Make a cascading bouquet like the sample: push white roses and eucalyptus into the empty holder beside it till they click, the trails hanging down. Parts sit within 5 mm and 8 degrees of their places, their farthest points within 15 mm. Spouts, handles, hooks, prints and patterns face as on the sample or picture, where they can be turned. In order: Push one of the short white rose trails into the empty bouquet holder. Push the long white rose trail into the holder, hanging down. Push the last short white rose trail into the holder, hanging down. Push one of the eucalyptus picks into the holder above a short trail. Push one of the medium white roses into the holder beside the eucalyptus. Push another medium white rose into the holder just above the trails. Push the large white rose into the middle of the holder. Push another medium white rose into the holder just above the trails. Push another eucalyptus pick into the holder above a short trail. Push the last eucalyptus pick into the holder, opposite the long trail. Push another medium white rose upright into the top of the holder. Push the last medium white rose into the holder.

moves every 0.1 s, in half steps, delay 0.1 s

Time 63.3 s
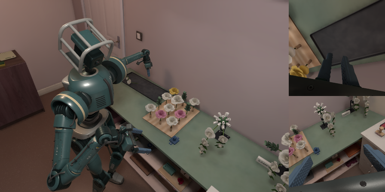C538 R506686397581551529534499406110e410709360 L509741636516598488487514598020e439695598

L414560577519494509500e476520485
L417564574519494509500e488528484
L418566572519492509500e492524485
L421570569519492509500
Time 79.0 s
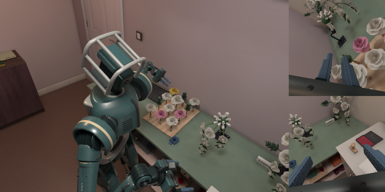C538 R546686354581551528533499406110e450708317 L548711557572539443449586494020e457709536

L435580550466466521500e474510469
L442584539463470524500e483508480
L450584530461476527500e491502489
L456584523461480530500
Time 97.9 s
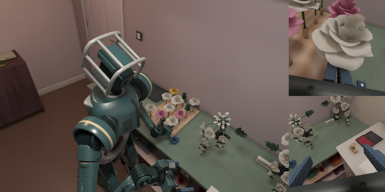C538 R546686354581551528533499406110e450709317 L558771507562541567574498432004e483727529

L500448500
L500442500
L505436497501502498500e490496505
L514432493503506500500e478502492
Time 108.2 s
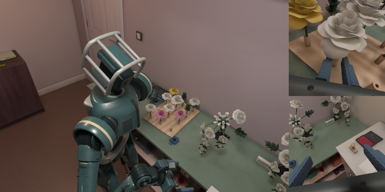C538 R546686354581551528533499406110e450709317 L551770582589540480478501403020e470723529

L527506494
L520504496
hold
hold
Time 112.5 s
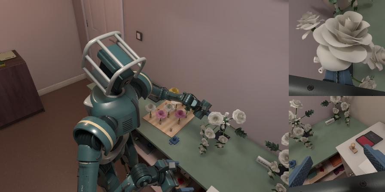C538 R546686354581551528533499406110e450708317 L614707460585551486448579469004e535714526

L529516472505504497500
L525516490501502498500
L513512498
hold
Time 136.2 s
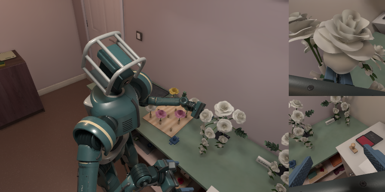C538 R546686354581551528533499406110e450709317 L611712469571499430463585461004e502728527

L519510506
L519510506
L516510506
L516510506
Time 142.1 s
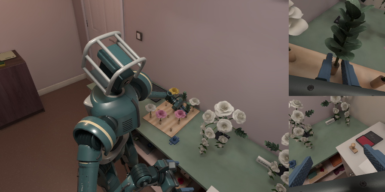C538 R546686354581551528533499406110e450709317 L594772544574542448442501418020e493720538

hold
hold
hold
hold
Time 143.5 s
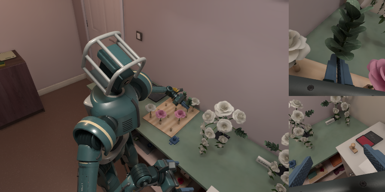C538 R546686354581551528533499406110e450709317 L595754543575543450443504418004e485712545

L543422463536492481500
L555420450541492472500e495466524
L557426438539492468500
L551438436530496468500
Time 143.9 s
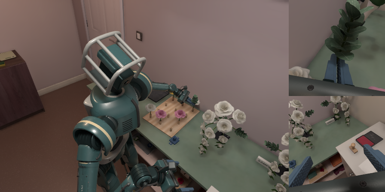C538 R546686354581551528533499406110e450709317 L605738532586539466452536420004e484705550

L543448439523500470500
L540452436519504469500e528508498
L540450426517508465500e531536479
L543448421519512460500e542524486
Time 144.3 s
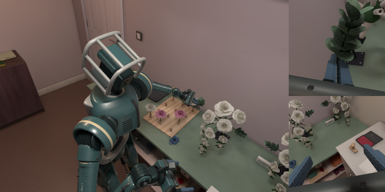C538 R546686354581551528533499406110e450709317 L614727517592522469462558428004e490706550

L540452424518516458500e571456525
L535462432516520458500e592412543
L525474444514526459500e599406533
L517480459516530461500e589432511
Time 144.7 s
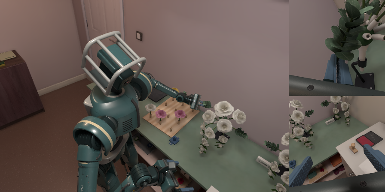C538 R546686354581551528533499406110e450709317 L621719502590498456473576440004e507693555

L508486475516534463500
L503494487517536465500
L497500495519538469500
L493504499521540473500
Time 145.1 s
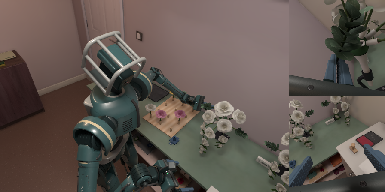C538 R546686354581551528533499406110e450709317 L622717499573483433481588457004e520687554

L489504504524542476500
L486504504526542480500
L483502504529540485500
L482500503533540489500
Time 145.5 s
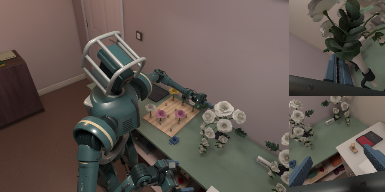C538 R546686354581551528533499406110e450709317 L619718500547489412485597480004e527688550

L480496501535540493500
L480494501536538495500
L480494499537536498500
L480492496540536500500
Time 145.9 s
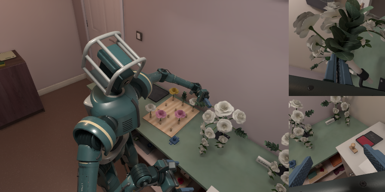C538 R546686354581551528533499406110e450709317 L614717501520512403488599510004e533684548

L480492493540536500500
L479492490538534502500
L483498480533528502500
L487504473526520501500
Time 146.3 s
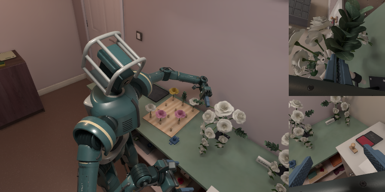C538 R546686354581551528533499406110e450709317 L611716500499536407492593536004e537681546

L492510469513512501500
L497512473504504501500
hold
hold
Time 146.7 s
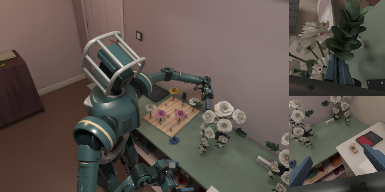C538 R546686354581551528533499406110e450709317 L609718494492545411495589545004e540681545

L500500500
hold
L500500497
L494504489
L487508481
L486510477
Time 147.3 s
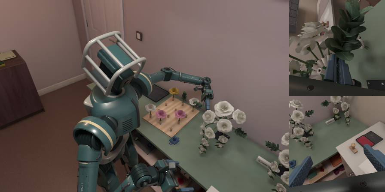C538 R546686354581551528533499406110e450709317 L608718492492544411495589545004e539681545

L489510480
L493508483498500499500
L499506489
L507504492
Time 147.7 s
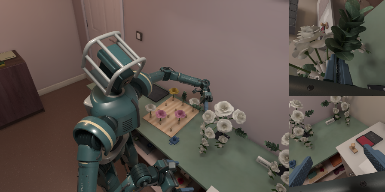C538 R546686354581551528533499406110e450709317 L606720488493544410495589544004e538681546

L511504494
L517504493
L519506490
L520506489
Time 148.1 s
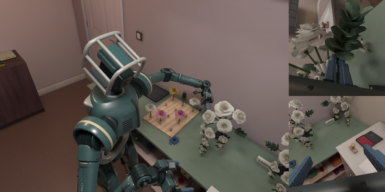C538 R546686354581551528533499406110e450709317 L609721487493544410495590544004e541684543

L518506492
L517504493
L517504493
L518504492
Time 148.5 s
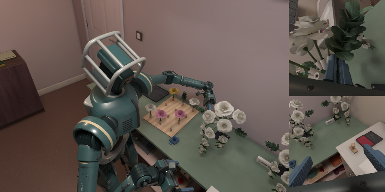C538 R546686354581551528533499406110e450709317 L613722485493544410495590544004e543685540

L519506490
hold
hold
hold
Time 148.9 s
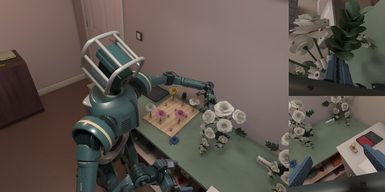C538 R545685354581551528534499406110e450709317 L613722485492544410495590544004e545686538

L508504497
L500500500500500500516
L499500502
hold
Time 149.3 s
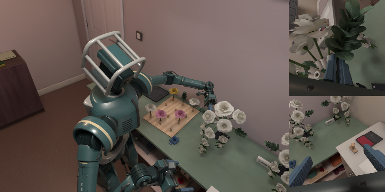C538 R546686353581551528533499406110e450709317 L613722485492544410495590544014e544686539

hold
hold
hold
hold
L501492517
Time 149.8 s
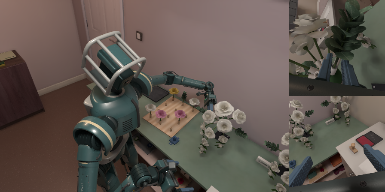C538 R546686354581551528533499406110e450709317 L613722485492544410495590544020e544686540

L504482535
L508472549497498500500
L512466553492494501500
L519458551479484500500
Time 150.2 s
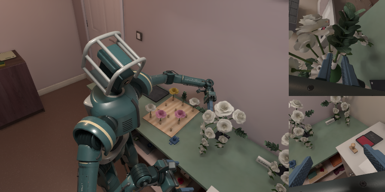C538 R546686354581551528533499406110e450709317 L614718493493542410494590543020e544684540

L526452546467474501500
L530454542460470500500
L528456538457468500500
L524460537456468502500
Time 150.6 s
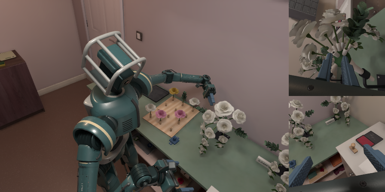C538 R546686354581551528533499406110e450709317 L620708502511519402489598518020e541685542

L518464537458468503500
L511470539458468503500
L503476540457468500500
L492486543457468500500
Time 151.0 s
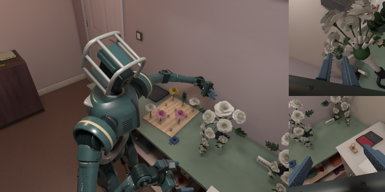C538 R546686354581551528533499406110e450709317 L623701510533489406486598484020e533687548

L479494545456470502500e450494530
L462506549456472502500e450486530
L450518554458472503500e449484528
L442528558458472506500
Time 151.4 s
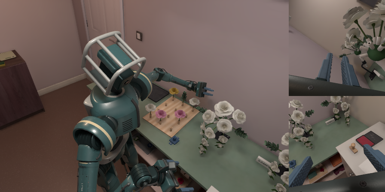C538 R546686354581551528533499406110e450709317 L618700520552462424492587452020e522685554

L437534557461472508500
L443534554464472511500
L458528548466472515500
L483516541464474519500
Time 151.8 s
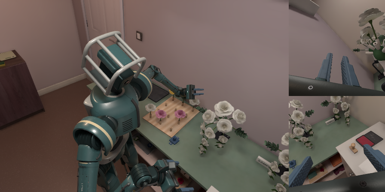C538 R546686354581551528533499406110e450709317 L607706530567450446498572431020e514684557

L509504535465472525500
L529496531467472529500
L537496527468472531500e458514503
L539500526470472532500e443542495
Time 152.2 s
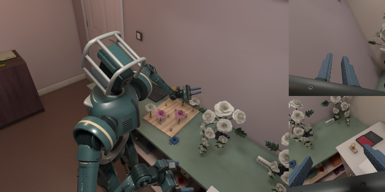C538 R546686354581551528533499406110e450709317 L609707538586455477503550414020e504684559

L533506526468472533500e444554488
L520516528468472533500e454546486
L508530531468472533500e464536487
L488550535470472532500e468524491
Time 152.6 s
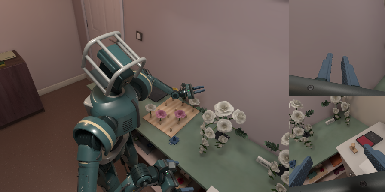C538 R546686354581551528533499406110e450709317 L615708543596472502511534407020e495692557

L469568539470472532500e470510495
L448586545470472532500
L435594547471472530500e455512490
L428602546474474527500e448522484
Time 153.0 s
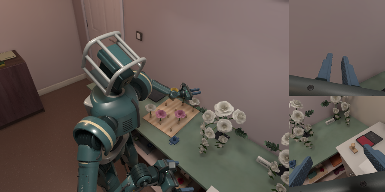C538 R546686354581551528533499406110e450709317 L607724552596502527527515405020e485696555

L424602545476476524500e452516485
L424602545477478523500e461510487
L425600543479478521500
L429596542481480518500
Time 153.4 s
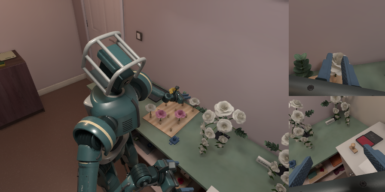C538 R546686354581551528533499406110e450709317 L591745562588525541541505409020e476699552

L436588540484484515500
L451574534487488512500
L468554528489490509500
L486536519495494506500
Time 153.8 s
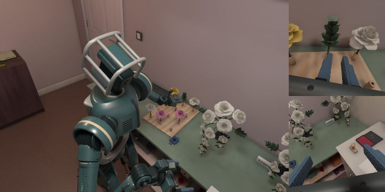C538 R546686354581551528533499406110e450709317 L579763571580538547551500414020e473701550

L500526516496496505500
L509518514
L514512512
L511508509
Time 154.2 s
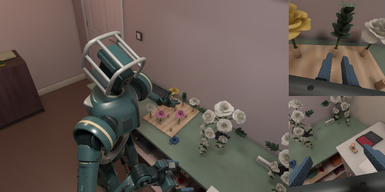C538 R546686354581551528533499406110e450709317 L580768574577542548553499415020e476703550

hold
hold
L500500500
L510502506
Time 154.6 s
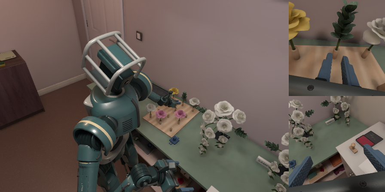C538 R546686354581551528533499406110e450709317 L581769575577542548553499415020e477703550

L521506513
L531508519
L537510524
L536510523
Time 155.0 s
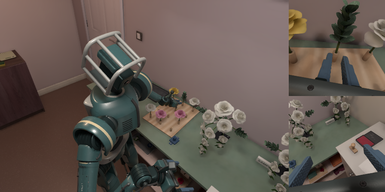C538 R546686354581551528533499406110e450709317 L586770578577542548553499415020e483705550

L531508519
L524506515
L516504512
L509502505
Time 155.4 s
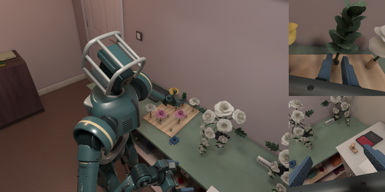C538 R546686354581551528533499406110e450709317 L592772582577542548553499415020e488707549

L503500503
hold
L500500500500500500480
hold
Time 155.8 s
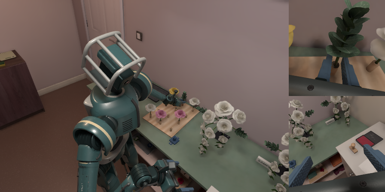C538 R546686354581551528533499406110e450709317 L593772583577542548553499415018e489707549

hold
hold
hold
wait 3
L500480500
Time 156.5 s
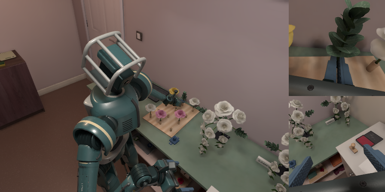C538 R546686354581551528533499406110e450709317 L593772583577542548553499415004e489707549

L500460500
L500446500
L501438498501500498500
L505422494501504493500e483458520
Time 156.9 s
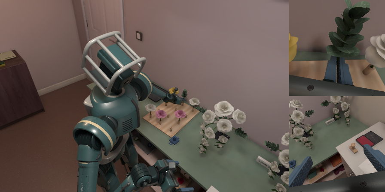C538 R546686354581551528533499406110e450709317 L592765582577542548553499415004e488700553

L515408486502508486500e470472511
L526398473504516474500
L540392458504526461500
L549394447504532456500
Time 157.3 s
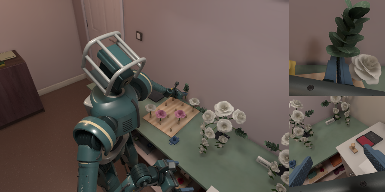C538 R546686354581551528533499406110e450709317 L597743577586530541544493411004e480696554

L555402440500534457500
L562418429496538465500
L567436423493540475500
L572462417485544490500
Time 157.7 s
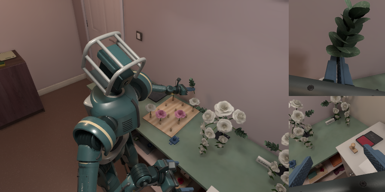C538 R546686354581551528533499406110e450709317 L607725566598505520521485403004e479711545

L576486413479546503500e571504504
L575506414478544516500e573464538
L568518419479542524500e577448543
L563526422478538531500
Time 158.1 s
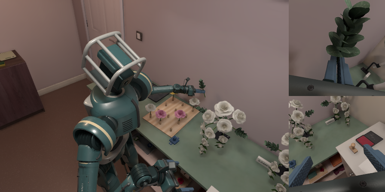C538 R546686354581551528533499406110e450709317 L622721549599506488490472405004e494716542

L560526425478534534500
L556522427480532538500
L553510427481530540500
L548490427483524538500
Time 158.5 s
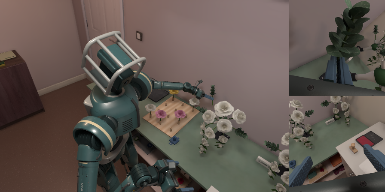C538 R546686354581551528533499406110e450708317 L637726530586528457474450417004e518701548

L542472431484518537500
L535450430488510538500
L526426427494502537500e555434498
L512414431501496535500
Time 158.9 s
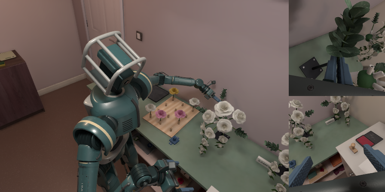C538 R546686354581551528533499406110e450708317 L644721517572542445480437425004e530691547

L498416435507492535500
L489428440512490537500
L485446442517490539500
L491472450516492530500
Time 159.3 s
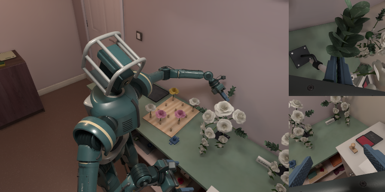C538 R546686354581551528533499406110e450709317 L644703502559566453504440420004e541679544

L500496460510494519500
L508514473505496510500
L513520482
L511518491
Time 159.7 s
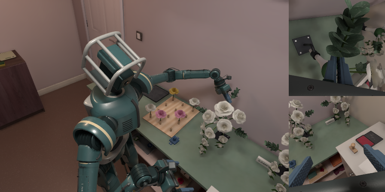C538 R546686354581551528533499406110e450709317 L644703494552576461514447417004e547681538

hold
hold
hold
L511506496
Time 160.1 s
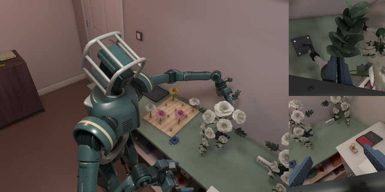C538 R546686354581551528533499406110e450709317 L645705494552576460514447417004e548681537

L521512494
L525516493
L522516496
L514512496500500500500
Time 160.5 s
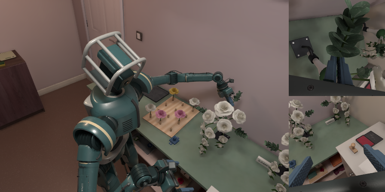C538 R546686354581551528533499406110e450709317 L649707493552576460514446417004e551683533

L507510495
L500508494
L494510495
L491512492
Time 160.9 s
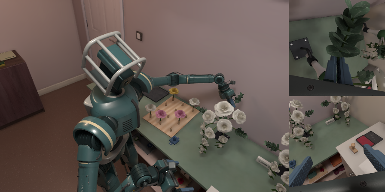C538 R546686354581551528533499406110e450709317 L651710491552576460514446417004e551684532

L488512489
L488516487
L486516488
L486516488
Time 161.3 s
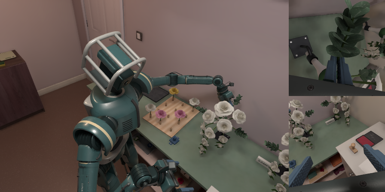C538 R546686354581551528533499406110e450709317 L648712489552576460514446417004e549685534

L486516488
L486518485
L480526480
L479528479
